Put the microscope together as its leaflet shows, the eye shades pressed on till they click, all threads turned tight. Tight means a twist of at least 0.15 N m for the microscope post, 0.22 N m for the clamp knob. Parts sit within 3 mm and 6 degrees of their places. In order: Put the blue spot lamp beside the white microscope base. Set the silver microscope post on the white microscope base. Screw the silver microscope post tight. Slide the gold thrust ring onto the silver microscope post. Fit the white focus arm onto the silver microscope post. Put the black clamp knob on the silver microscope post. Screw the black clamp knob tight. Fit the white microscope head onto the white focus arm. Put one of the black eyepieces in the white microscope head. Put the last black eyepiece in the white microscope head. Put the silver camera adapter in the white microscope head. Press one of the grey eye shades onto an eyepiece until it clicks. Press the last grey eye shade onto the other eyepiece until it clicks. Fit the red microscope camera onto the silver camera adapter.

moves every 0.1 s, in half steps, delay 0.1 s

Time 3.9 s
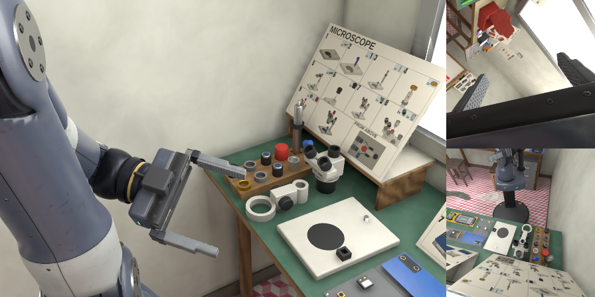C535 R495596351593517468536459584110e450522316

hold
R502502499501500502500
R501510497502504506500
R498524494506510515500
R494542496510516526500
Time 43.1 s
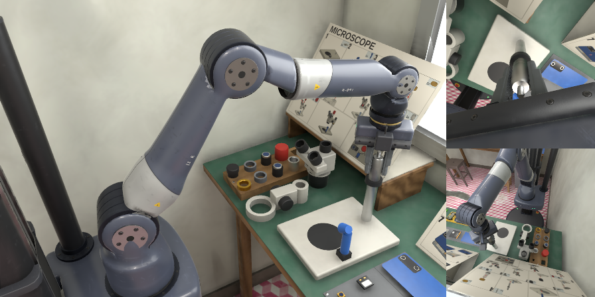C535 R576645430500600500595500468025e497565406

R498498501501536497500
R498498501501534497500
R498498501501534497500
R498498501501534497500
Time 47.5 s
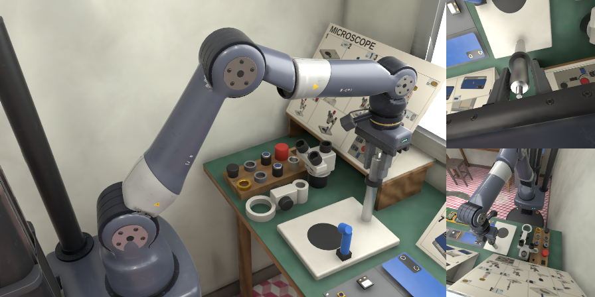C535 R576645430501600500449500586033e497564406

R499500498500402500500
R497498499498398501500
R498498501498398501500
R500498500500396500500
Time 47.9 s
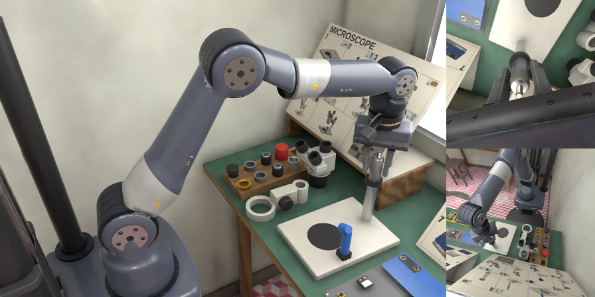C535 R576645430501600500405501530033e497565406

R499500498500398500500
R497500499500396500500
R497498499500398500500
R499498498498398501500
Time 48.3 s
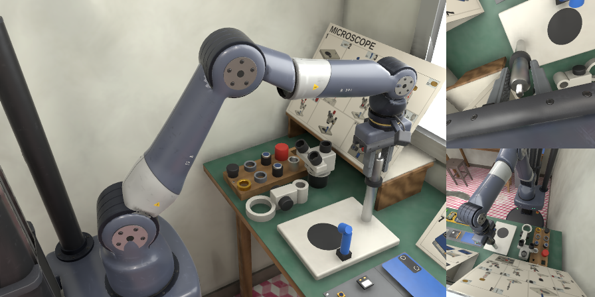C535 R576645430501600500411501454033e497565406

R499498498498398501500
R497498499500396500500
R497498499500396500500
R499498498498398501500
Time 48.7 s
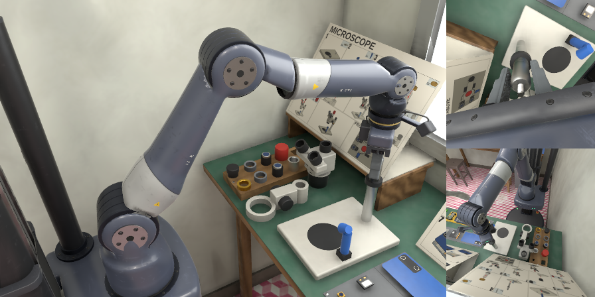C535 R576645430501600500469501405033e497564406

R500498500498396501500
R497498499500398500500
R497500499500398500500
R499498498498398501500
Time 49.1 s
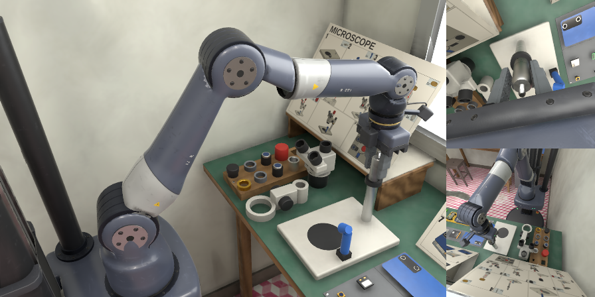C535 R576645430501600501545500411033e497564406

R500498500498398501500
R497498499500396500500
R497500499500396500500
R499498498498398501500
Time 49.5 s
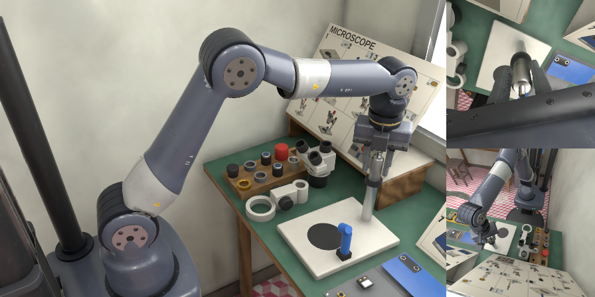C535 R576645430501600501595499469033e497564406

R499498498498398501500
R499498498500396500500
R497500499500398500500
R497500499500398500500
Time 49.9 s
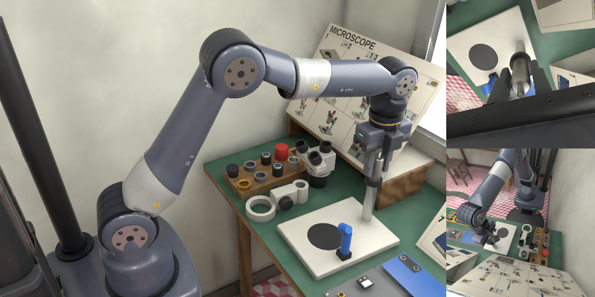C535 R576645430501600500590499544033e497565406

R498498501500396500500
R499498498500398500500
R499498498498396501500
R499498498497400499500
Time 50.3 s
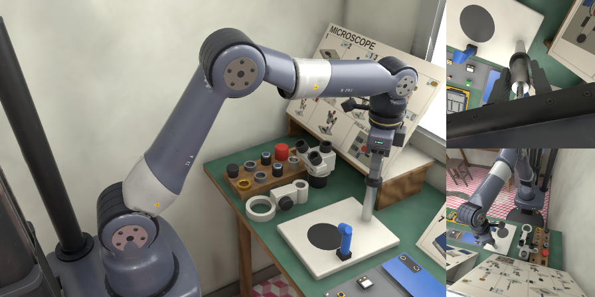C535 R576645430501600500533499594033e497565406

R498498501500432500500
R497498499500474500500
R499500498
hold
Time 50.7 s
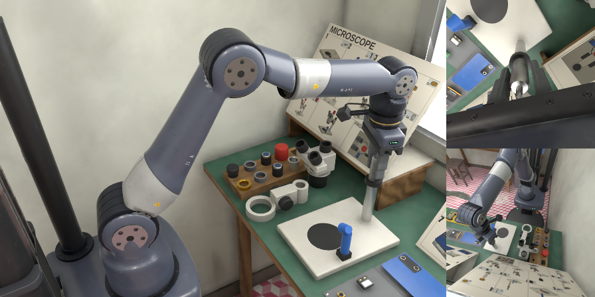C535 R576645430501600500493500600033e497565406

R499498498502500499467
hold
R497498499500500500500
hold
R498498501500502500500
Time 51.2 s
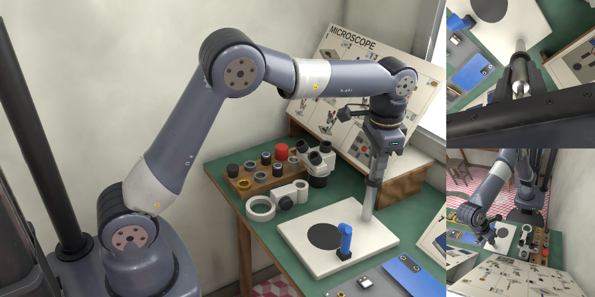C535 R576645430501600500493500600025e497564406

R498498501500534500500
R498500501500576500500
R498500501500598500500
R498500501500604500500
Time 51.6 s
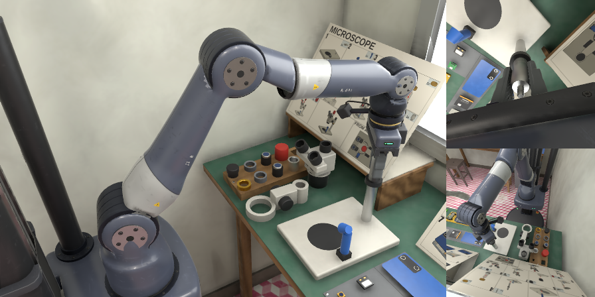C535 R576645430501600500520499598025e497565406

R498500501502604499500
R498500501502604499500
R498500501502604499500
R498500501502602499500
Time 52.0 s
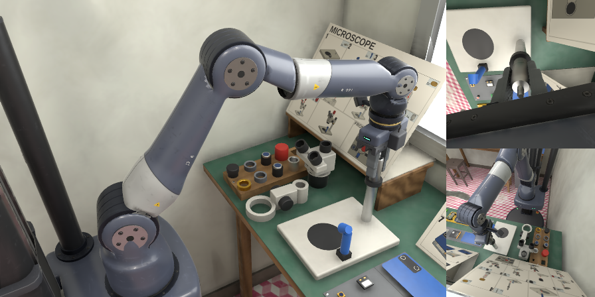C535 R576645430501600500583500555025e497565406

R498498501501580497500
R498498501501552497500
R498498501501538497500
R498498501501534497500
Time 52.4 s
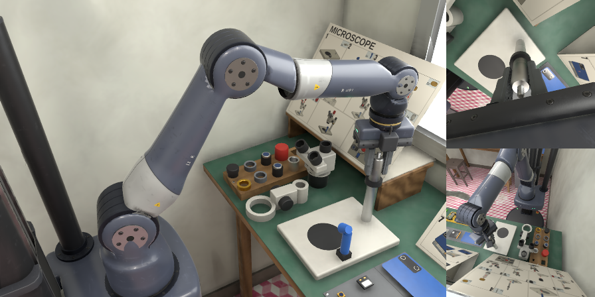C535 R576645430500600500600500499025e497565406

R498498501501534497500
R498498501501534497500
R498498501501534497500
R498498501501534497500
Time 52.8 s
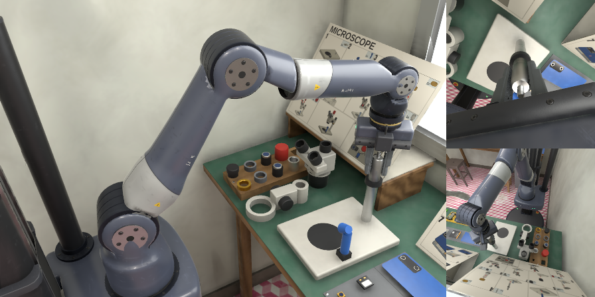C535 R576645430500600500596500473025e497565406

R498498501501534497500
R498498501501534497500
R498498501501534497500
R498500501501536497500
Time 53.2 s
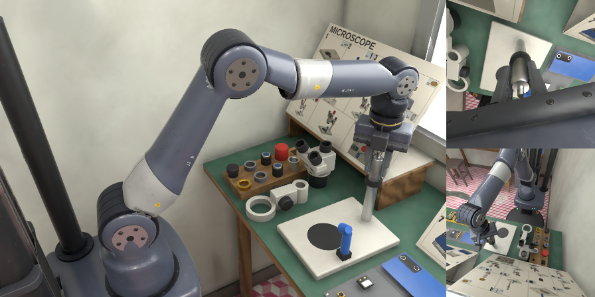C535 R576645430500600500586500449025e498565406

R498500501501556497500
R498500501501582497500
R498500501500576496500
R498500501500552496500
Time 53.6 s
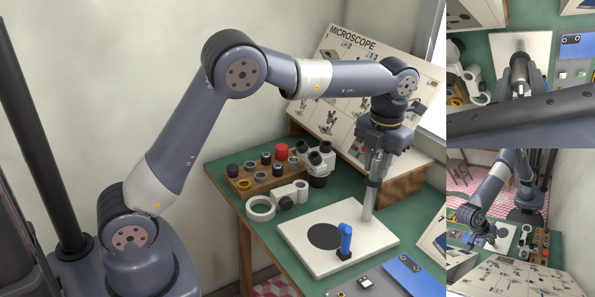C535 R576645430500600500556500417025e498565406

R498498501501540497500
R498498501499534498500
R498498501499534498500
R498498501501536497500
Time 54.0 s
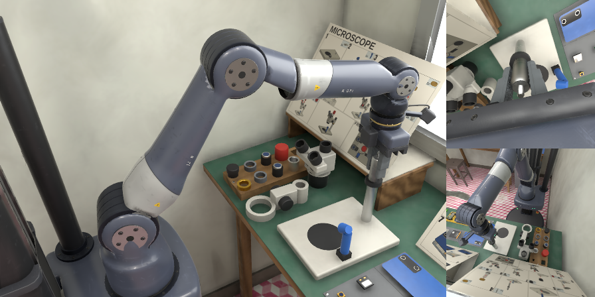C535 R576645430500600500526500403025e497565406

R498500501501558497500
R498500501499582498500
R498500501499576498500
R498498501499552498500
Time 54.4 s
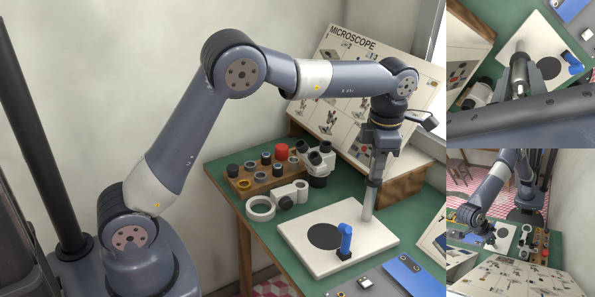C535 R576645430500600500482500402025e498565406

R498498501499538498500
R498498501499536498500
R498498501499534498500
R498498501499536498500
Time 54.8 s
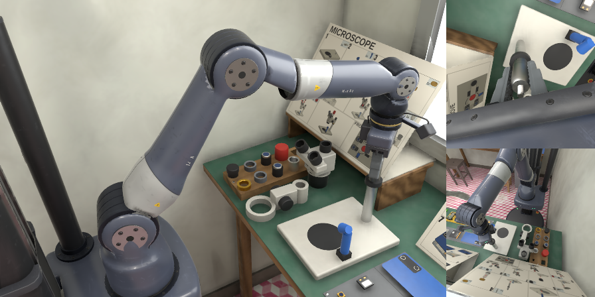C535 R576645430500600501450500414025e497565406

R498498501499556498500
R498500501499584498500
R498500501499600498500
R498500501499604498500
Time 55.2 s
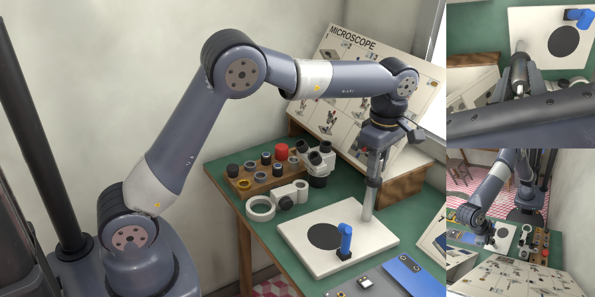C535 R576645430500600501418500443025e497565406

R498500501499602498500
R498500501499604498500
R498500501499604498500
R498500501499602498500
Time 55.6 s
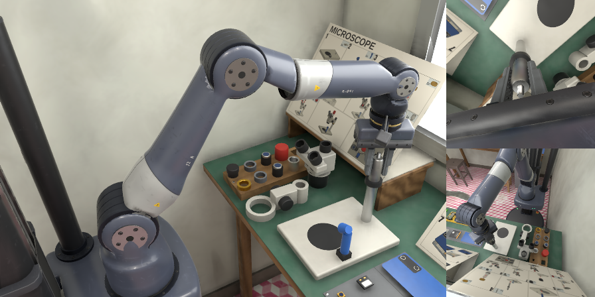C535 R576645430500600501402500518025e497565406

R498498501499604498500
R498498501499602498500
R498498501499568498500
hold
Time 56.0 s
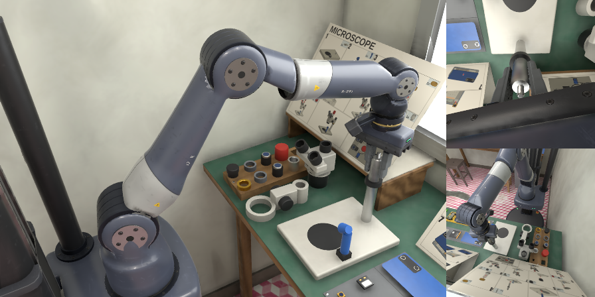C535 R576645430500600501442500581025e497565406

hold
R498498501499500498500
hold
R498498501499500498510
R498498501499500498508
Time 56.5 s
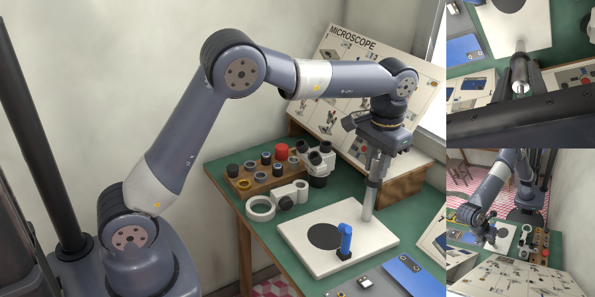C535 R576645430500600501452500588025e497565406

hold
hold
R499500498500496500500
R499500498500464500500
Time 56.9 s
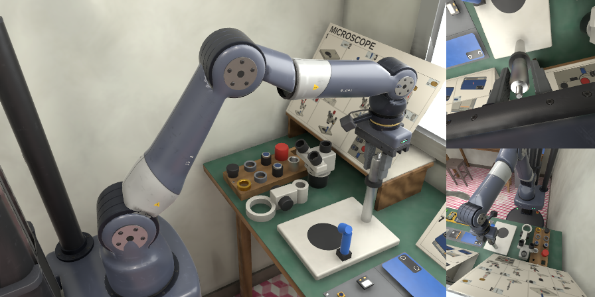C535 R576645430501600500452500588033e497565406

R499498498500424500500
R497498499498404501500
R497498499498398501500
R497498499500396500500
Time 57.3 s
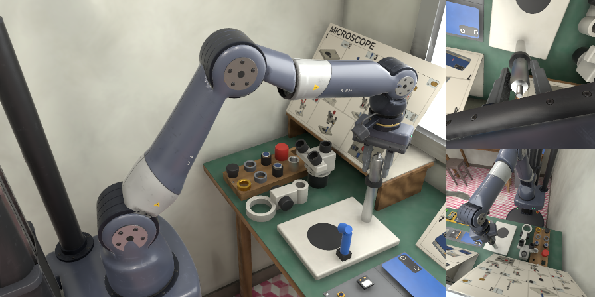C535 R576645430501600500412501548033e497565406

R499498498500396500500
R499498498500398500500
R500500500500396500500
R497498499500396500500
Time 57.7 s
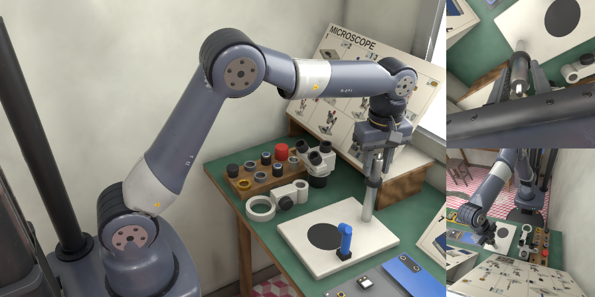C535 R576645430501600500404501472033e497565406

R497498499498398501500
R497498499498398501500
R499500498500398500500
R499498498500396500500
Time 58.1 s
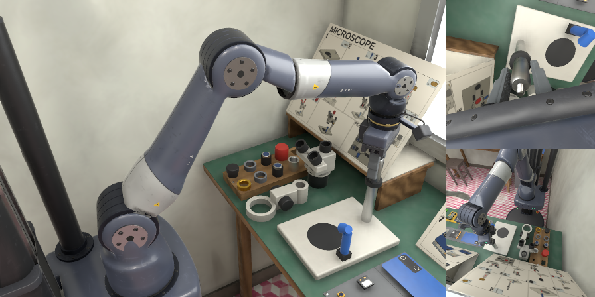C535 R576645430501600500451501413033e497565406

R499498498500396500500
R498498501498398501500
R497498499498398501500
R497498499500398500500
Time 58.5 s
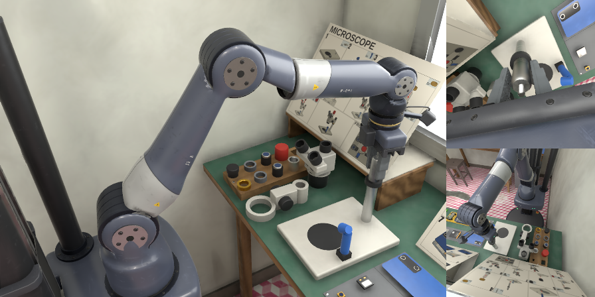C535 R576645430501600500527500404033e497565406

R499500498500396500500
R499500498498396501500
R499498498498398501500
R497498499500398500500
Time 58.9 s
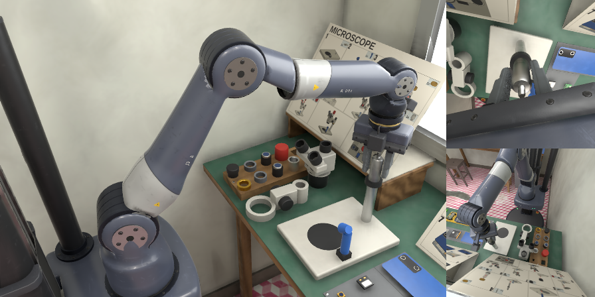C535 R576646430501600500587499450033e497565406

R497498499500396500500
R500498500500396500500
R500498500498398501500
R497500499498396501500
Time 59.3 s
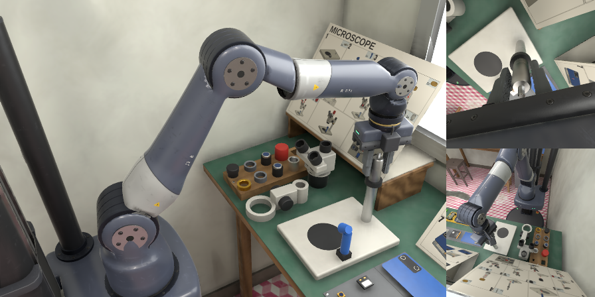C535 R576645430501600501597499526033e497565406

R497500499500396500500
R499498498500398500500
R499498498500398500500
R497498499500398500500
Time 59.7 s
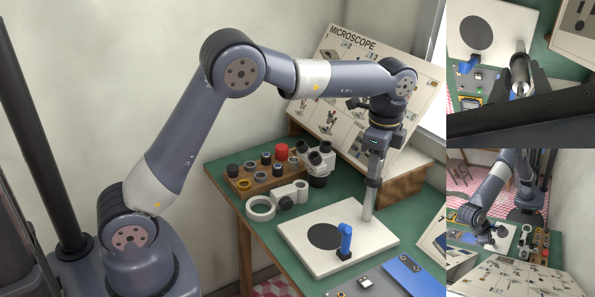C535 R576645430501600500550499586033e497565406

R497498499500400500500
R499498498500432500500
R499500498500474500500
hold
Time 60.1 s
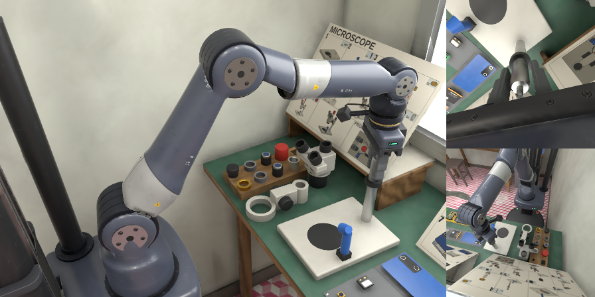C535 R576645430501600500494500600033e497565406

R498498501499500498500
hold
R497498499500500500467
hold
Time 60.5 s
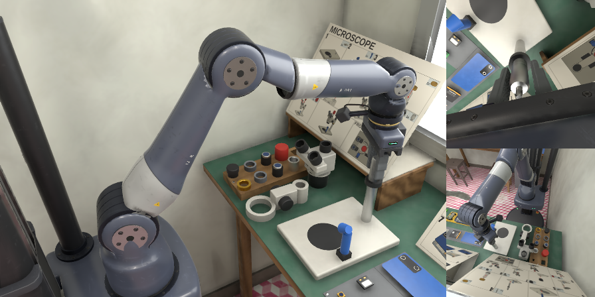C535 R576645430501600500493500600031e497564406

hold
hold
R500498500500502500500
R500498500500534500500
R498498501500576500500
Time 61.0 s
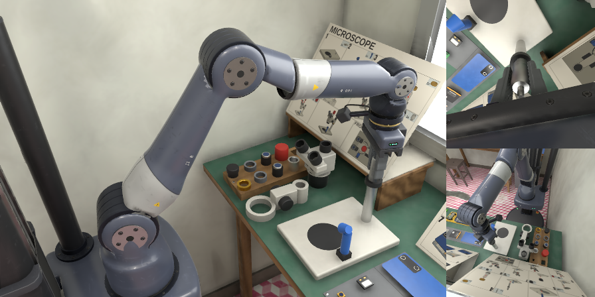C535 R576645429501600500494500600025e497565406

R498498501502600499500
R500498500502602499500
R500498500502604499500
R500498500502602499500
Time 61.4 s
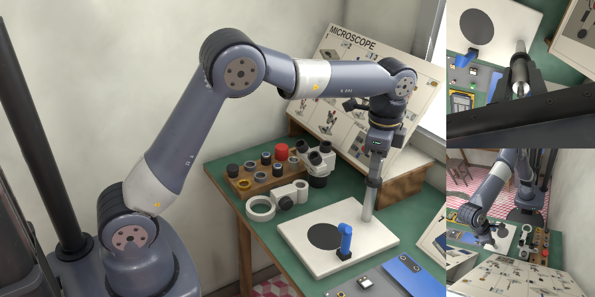C535 R576645430501600500556500583025e497565406

R498498501502580499500
R497498499501552497500
R497498499501538497500
R497498499501534497500
